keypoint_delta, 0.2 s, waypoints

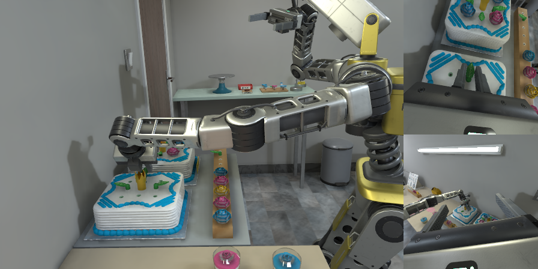R 206 -16 1121, -84 9 -53, -54 -27 80, 110. L -187 378 871, 4 75 66, 100 0 -7, 20. Base. Camera 1344, -2 31 95, 100 5 0

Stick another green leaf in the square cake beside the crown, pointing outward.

R501499501 L501511500494499501503499500 B500500500
